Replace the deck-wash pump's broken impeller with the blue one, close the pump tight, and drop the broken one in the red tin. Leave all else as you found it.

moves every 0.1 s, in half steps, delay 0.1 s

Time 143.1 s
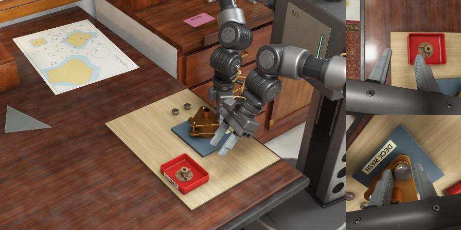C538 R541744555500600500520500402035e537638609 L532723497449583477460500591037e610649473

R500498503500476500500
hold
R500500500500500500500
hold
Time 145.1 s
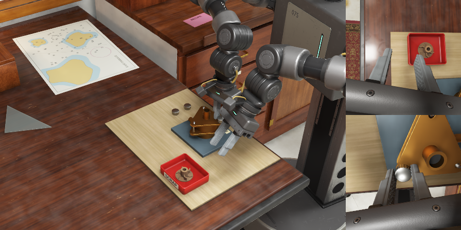C538 R541743555500600500439500580025e526654612 L532723497449583477460500591037e610649473

R500500500500620500500e499500501
R500500500500620500500e500500500
R500500500500618500500e500500500
R500500500500618500500e500500500
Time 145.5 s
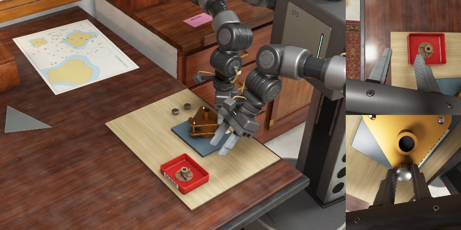C538 R541743556500600500524500597025e526654612 L532723497449583477460500591037e610649473

R500500500500618500500e500500500
R500500500500618500500e500500500
R500500500500618500500e500500500
R500500500500620500500e500500500
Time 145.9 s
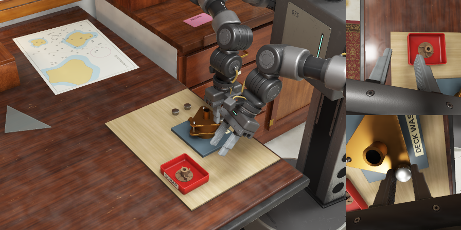C538 R541744556500600500590500544025e526654612 L532723497449583477460500591037e610649473

R500500500500620500500e500500500
R500500500500620500500
R500500500500602500510
R500500500500520500500e500502500
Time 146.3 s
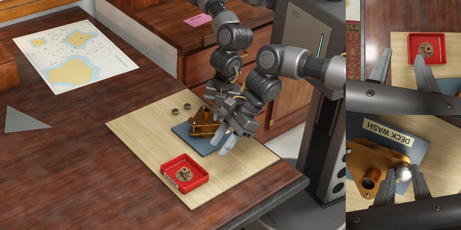C538 R541744556500600500591501459025e525655612 L532723497449583477460500591037e610649473

R500500500500432500500
R500500500500390500500
R500500500500382500500e513470501
R500500500500380500500
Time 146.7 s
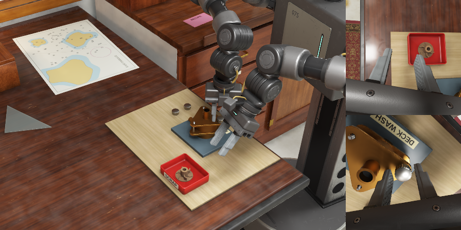C538 R541744555500600500600500504035e526654612 L532723497449583477460500591037e610649473

R500498500500380500500
R501498501500382500500
R500500500500380500500e518470498
R500500500500382500500
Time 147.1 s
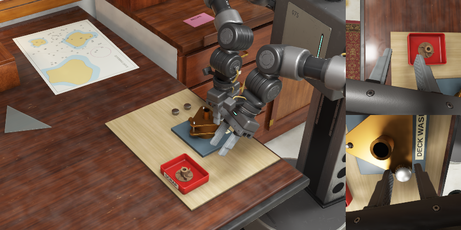C538 R541744555500600500559500580035e529648611 L532723497449583477460500591037e610649473

R500500500500382500500
R501500501500382500500e521474498
R500498500500382500500
R500498500500384500500e508488500
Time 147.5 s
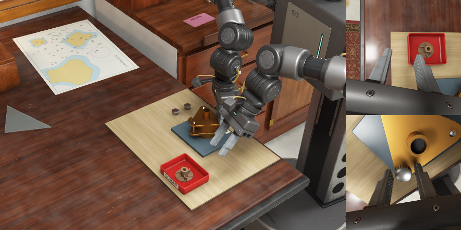C538 R541744556500600500475499597035e534642610 L532723497449583477460500591037e610649473

R500500500499380499500e497498503
R499500501499380499500e499498501
R499500501499382501500e499500501
R500500500499382501500e499502501
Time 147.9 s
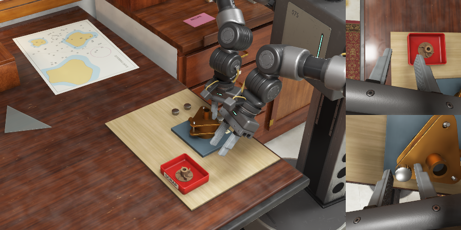C538 R541744556500600500409500542035e535641610 L532723497449583477460500591037e610649473

R500500500500382500500e500500500
R500498500500382500500e500500500
R500500500500382500500e503496500
R500500500500382500500e500500500
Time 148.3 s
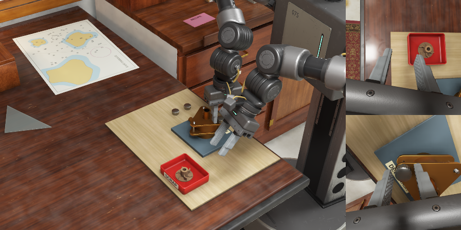C538 R541744555500600500410500457035e535641610 L532723497449583477460500591037e610649473

R500500500500382500500e496504502
R500500500500382500500e500500500
R499500501500382500500e500500500
R501498501500382500500
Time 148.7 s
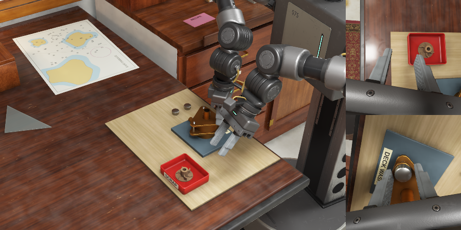C538 R541744555500600500476500403035e535641610 L532723497449583477460500591037e610649473

R501500501500396500481
R500500500500480500500
R500500500500568500500
R500500500500610500500
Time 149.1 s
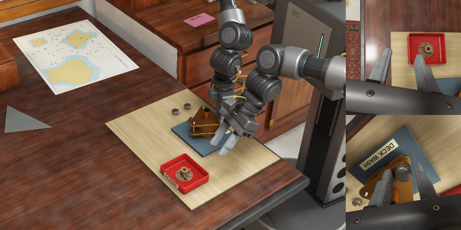C538 R541744555500600500516500401028e537639609 L532723497449583477460500591037e610649473

R500500500500618500500
R500500500500618500500
R500500500500620500500
R500500500500620500500
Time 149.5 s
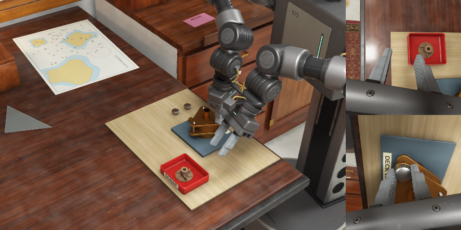C538 R541744555500600500434500425024e532645611 L532723497449583477460500591037e610649473

R500500500500618500500
R500500500500618500500
R500500500500618500500
R500500500500618500500
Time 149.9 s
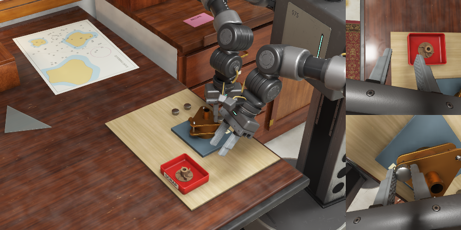C538 R541744555500600501400500504024e528651611 L532723497449583477460500591037e610649473

R500500500500620500500e493512502
R500500500500620500500e499502501
R500500500500618500500e499496504
R500500500500618500500e499500501
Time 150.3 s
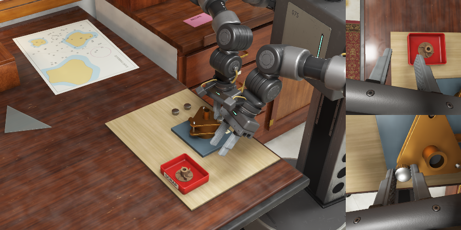C538 R541744555500600500440500580024e526654612 L532723497449583477460500591037e610649473

R500500500500616500500e500498500
R500500500500618500500e500502500
R500500500500620500500e500500500
R500500500500618500500e500500500
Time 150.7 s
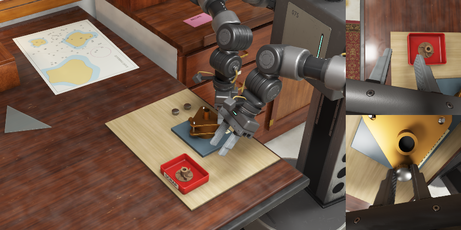C538 R541744556500600500524500597024e526654612 L532723497449583477460500591037e610649473

R500500500500618500500e500498500
R500500500500618500500e500502500
R500500500500618500500e500500500
R500500500500620500500e500500500
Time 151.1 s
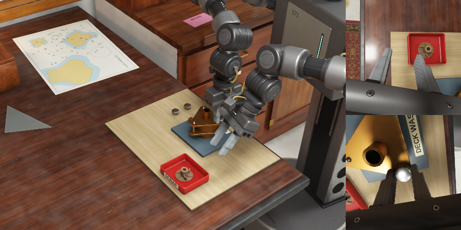C538 R541744556500600500590500543024e526654612 L532723497449583477460500591037e610649473

R500500500500618500500e500500500
R500500500500618500500e500502500
R500500500500612500500
R500500500500570500500
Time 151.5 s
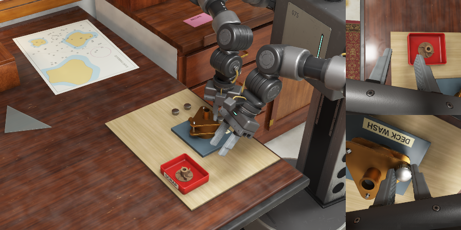C538 R541744556499600500591501458024e526654612 L532723497449583477460500591037e610650473

R500500500500524500500
hold
hold
R500500500500452500511
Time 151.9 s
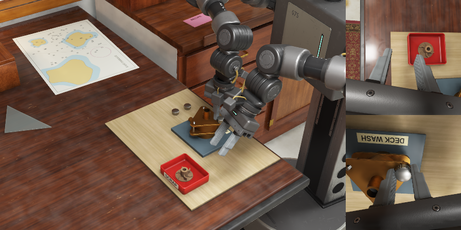C538 R541744556499600500580501440024e525656612 L532723497449583477460500591037e610649473

R500500500500404500500e510474501
R500500500500384500500
R500500500500382500500
R500500500500384500500e515474498
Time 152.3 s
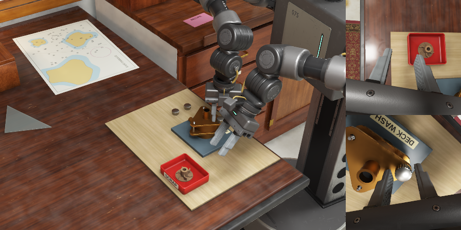C538 R541744556500600500600500504035e527652611 L532723497449583477460500591037e610649473

R500500500500386500500
R500500500500384500500
R501498501500382500500e520470496
R501498501500382500500
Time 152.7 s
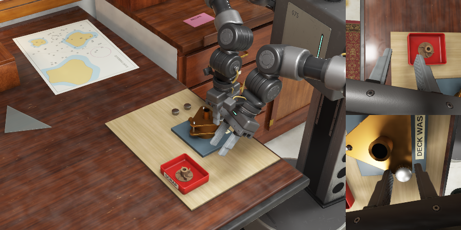C538 R541744555500600500562500579035e530647611 L532723497449583477460500591037e610650473

R500500500500384500500
R500500500500384500500
R500500500500384500500
R500498500499382499500e507488501
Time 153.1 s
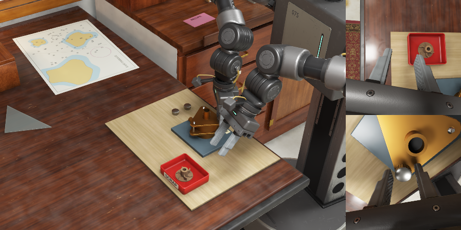C538 R541744555500600501479499598035e534642610 L532723497449583477460500591037e610649473

R500500500499384499500e497500503
R499500501499384501500e496502502
R499500501499386501500e499500501
R500500500500382500500e496504502
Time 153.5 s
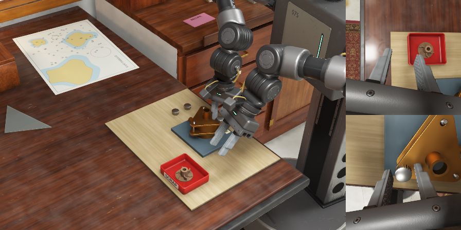C538 R541744555500600500412500547035e535641610 L532723497449583477460500591037e610649473

R500500500500384500500
R500498500500384500500e501498501
R501498501500384500500e496504502
R500500500500384500500
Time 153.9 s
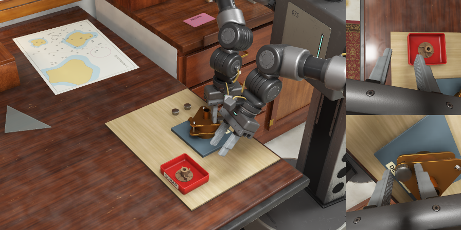C538 R541744555500600500407500463035e535640610 L532723497449583477460500591037e610649473

R500500500500384500500e500500500
R500500500500382500500
R500500500500400500480e496504502
R499500501500474500500
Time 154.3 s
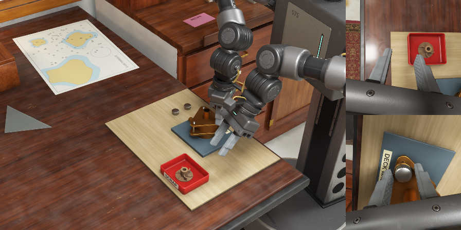C538 R541744555500600500467500406035e536640610 L532723497449583477460500591037e610649473

R500500500500558500500
R500500500500600500500
R500500500500608500500
R500500500500608500500
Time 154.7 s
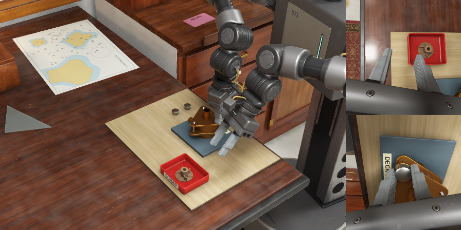C538 R541744555500600500432500426025e532644610 L532723497449583477460500591037e610649473

R500500500500608500500
R500500500500606500500
R500500500500608500500
R500500500500606500500
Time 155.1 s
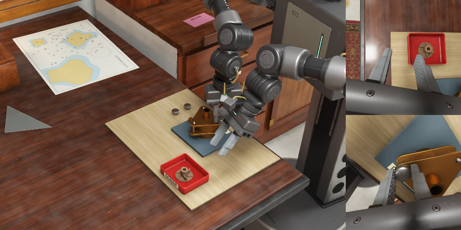C538 R541744555500600500400500497025e528650611 L532723497449583477460500591037e610649473

R500500500500604500500
R500500500500606500500e490518502
R500500500500606500500e499500501
R500500500500608500500
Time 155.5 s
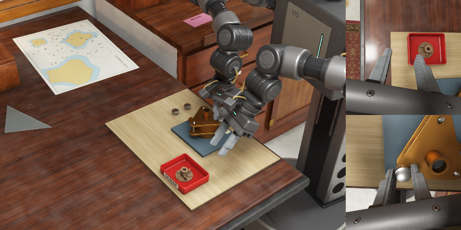C538 R541744555500600500427500569025e526655611 L532723497449583477460500591037e610649473

R500500500500608500500e499500501
R500500500500606500500e501496501
R500500500500602500500e501496501
R500500500500584500500e501494501
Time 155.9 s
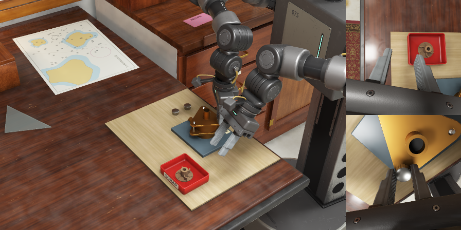C538 R541744556500600500499500600025e526655611 L532723497449583477460500591037e610649473

R500500500500566500500
R500500500500556500500
R500500500500554500500e496508502
R500500500500554500500e503494500
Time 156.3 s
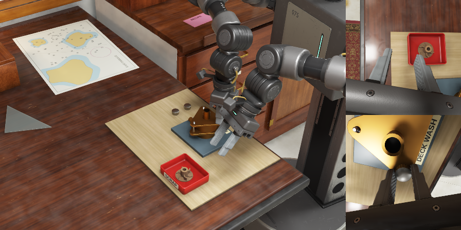C538 R541744556500600500546500589025e525655611 L532723497449583477460500591037e610649473

R500500500500556500500e504490501
R500500500500554500500
R500500500500554500500
R500500500500554500500e501494501
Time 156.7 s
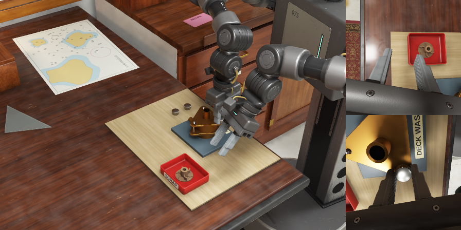C538 R541744556500600500578500563025e526655612 L532723497449583477460500591037e610650473

R500500500500554500500
R500500500500554500500e499500501
R500500500500554500500
R500500500500554500500e499500501
